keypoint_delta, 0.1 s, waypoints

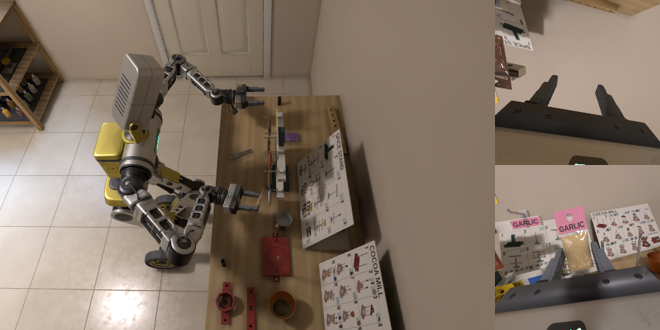R -7 1201 606, 96 -12 -24, -25 -7 -97, 49. L 23 1172 1132, 100 -2 -3, 3 0 100, 72. Base. Camera 1402, -3 84 54, 100 4 0

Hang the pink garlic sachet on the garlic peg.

R492498527490471541515478546 L500500499499501502501501502 B500500500
